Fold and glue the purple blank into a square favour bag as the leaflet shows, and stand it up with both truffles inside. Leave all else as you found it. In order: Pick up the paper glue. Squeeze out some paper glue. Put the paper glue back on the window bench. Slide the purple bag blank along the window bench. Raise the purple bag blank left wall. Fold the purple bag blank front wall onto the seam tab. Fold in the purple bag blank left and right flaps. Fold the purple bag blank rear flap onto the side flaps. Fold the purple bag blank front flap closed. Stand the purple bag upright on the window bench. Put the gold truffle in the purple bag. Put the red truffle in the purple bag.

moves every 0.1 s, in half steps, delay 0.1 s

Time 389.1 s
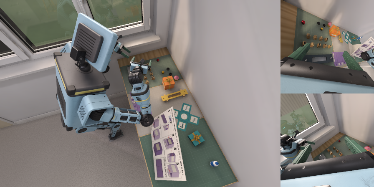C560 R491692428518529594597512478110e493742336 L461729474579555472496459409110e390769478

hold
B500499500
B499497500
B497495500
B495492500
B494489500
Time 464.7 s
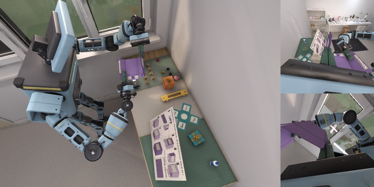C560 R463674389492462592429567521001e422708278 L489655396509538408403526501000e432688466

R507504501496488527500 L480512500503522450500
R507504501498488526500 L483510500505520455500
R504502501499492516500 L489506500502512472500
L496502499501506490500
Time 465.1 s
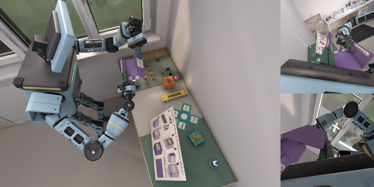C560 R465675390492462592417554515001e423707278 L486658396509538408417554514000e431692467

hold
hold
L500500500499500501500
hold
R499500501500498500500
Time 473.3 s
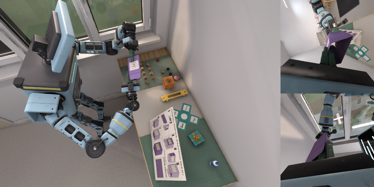C560 R470677390491462592402488486001e427700280 L476665397510537408541583538000e428704471

L503500500
hold
hold
R500500500499498501500
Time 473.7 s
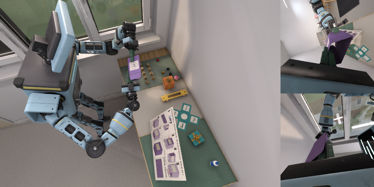C560 R471677390491462592402489486001e427700280 L476665397510537408541583537000e428704471

hold
hold
L499500499
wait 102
L501504501496496518500
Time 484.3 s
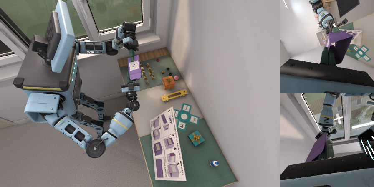C560 R471677390491462592402489485001e427700280 L476665397510537408541583537000e428704471

L503510503494488538500
L503514506495484545500
L500512506495484545500
L499512504494484547500
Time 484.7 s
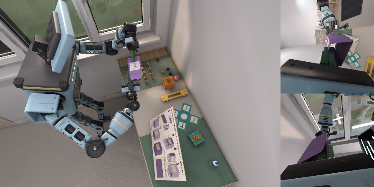C560 R471677390491462592402488485001e427700280 L477667398510536407509592537000e427705472

L499512504494484547500
L497514503495484545500
L494512503494484544500e496514499
L493512504492484545500
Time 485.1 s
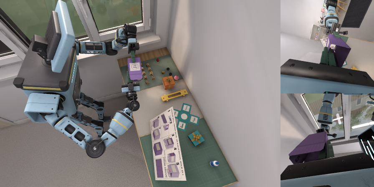C560 R471677390491462592402488485001e427700280 L477670399510536407473590533000e426708473

L493512504494484547500
L492510503494484547500
L493508502495486540500
L496500499497500509500
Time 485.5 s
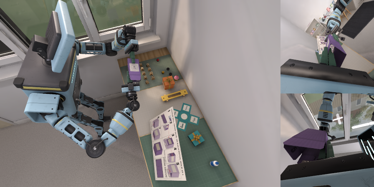C560 R471677390491462592402488485001e427700280 L476673400510537408441577524000e424710474

L503492497501512476500
L506488494503518459500
L506486494505520455500
L504486493503520456500
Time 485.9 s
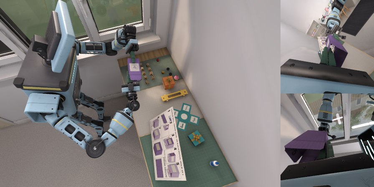C560 R471677390491462592402488485001e427700280 L477671400510537408465588531000e425708474

L503488494503518459500e505494486
L501492496501512473500
hold
hold
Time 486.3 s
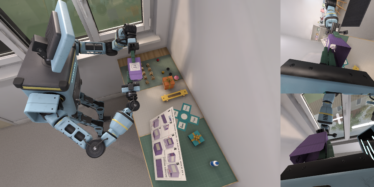C560 R471677390491462592402488485001e427700280 L477669399510537407485593535000e426707472

hold
R499500501500502500515
hold
hold
hold
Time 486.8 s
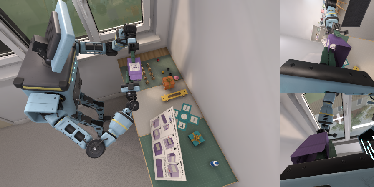C560 R470677390492462592402488486016e427700280 L477669399509536407485593535000e426707472

R501502496
R502512472
R506522445
R509528433
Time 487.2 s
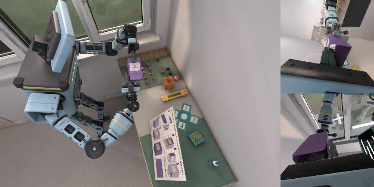C560 R471679386492462592402488486016e424700276 L477669399509536407485593534000e426707472

R507526438
R503516462
hold
hold
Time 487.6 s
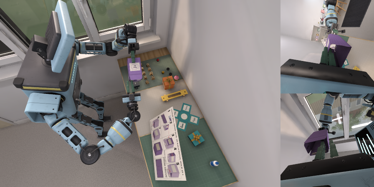C560 R472683375492462592402489486016e421700272 L477669399509536407485593534000e426707472

hold
R513502501500500500540
R526502502501500501540
R531500502501500501540
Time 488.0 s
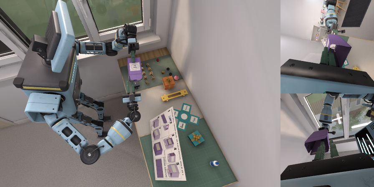C560 R474683375492462592402489486031e422701274 L477669399509536407485593534000e426707472

R533500504499500501540
R531500502500500500540
R528502502500500500533
R517502502
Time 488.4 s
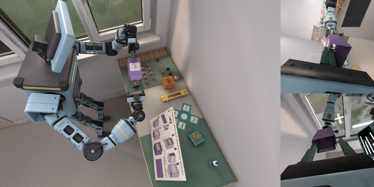C560 R481683376492461592402488486089e426700278 L477669399509536407485593534000e426707472

hold
R500500500
hold
hold
R499490510500502497500
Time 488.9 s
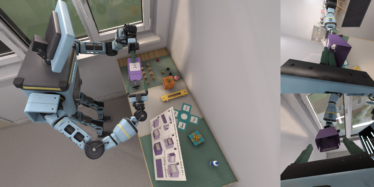C560 R482683376492462592402488486100e426700278 L477669399509536407485593534000e426707472

R495480520500502494500
R492480526
R495488523
R499494513
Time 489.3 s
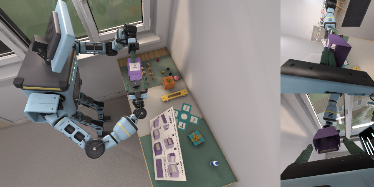C560 R481680380491462592401490487100e427700280 L477669399509536407485593534000e426707472

hold
hold
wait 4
R501500499
hold
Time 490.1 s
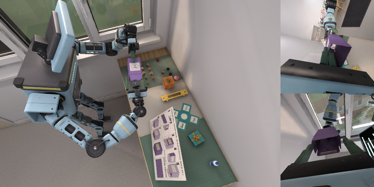C560 R481680381491462592401490487100e428700280 L477669399509536407485593534000e426707472

hold
hold
R500500500500500500460
R500500500500500500460
R500500500500500500460
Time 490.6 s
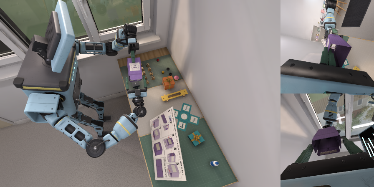C560 R481680381491462592401490487083e428700280 L477669399509536407485593534000e426707472

R500500500500500500462
hold
hold
hold
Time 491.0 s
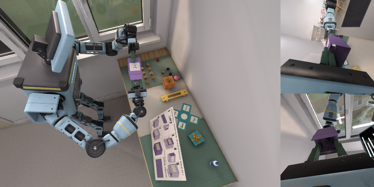C560 R481680381491462592401490487045e428700280 L477669399509536407485593534000e426707472

hold
R500498506
R499496516
R498492520
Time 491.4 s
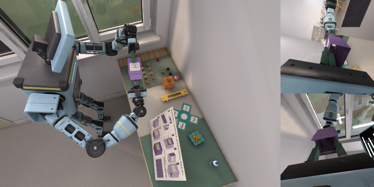C560 R481679382491462592401490487045e428700281 L477669399509536407485593534000e426707472

R496490521
R496490521
R498490523
R498490520
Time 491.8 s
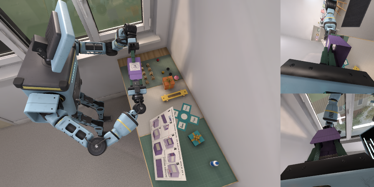C560 R481678387491462592401490487045e429699283 L477669399509536407485593535000e426707472

R498492517
R499494513
hold
R499500499
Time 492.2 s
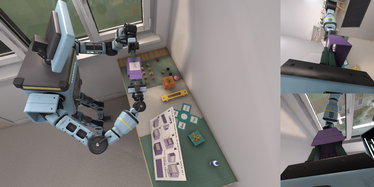C560 R481677388491462592401490487045e430699284 L477669400509536407485593534000e426707472

R500506486
R501512470
R505518457
R505518455
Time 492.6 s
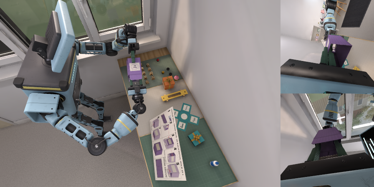C560 R481679383491462592401490487045e428700281 L477669399509536407485593534000e426707472

R505518457
R504520467
R501522482e494500492
R497528497
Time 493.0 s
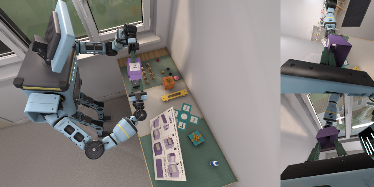C560 R481683376492462592401490487045e426700278 L477669399509536407485593534000e426707472

R496532510
R493534516
R493530519
R496522513
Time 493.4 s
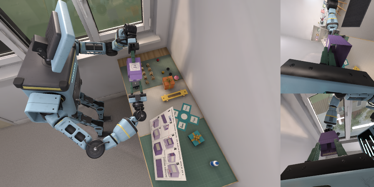C560 R480690379491462592401490487045e426704280 L477669399509536407485593534000e426707472

hold
hold
R500500500
hold
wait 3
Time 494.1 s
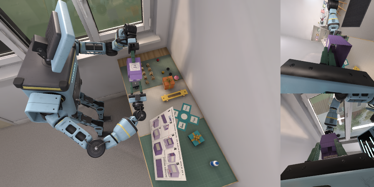C560 R480692379491462592401490487045e426704280 L477669399509536407485593534000e426707472

hold
R493494513
R491488524500498503500
R493486516
R500488500
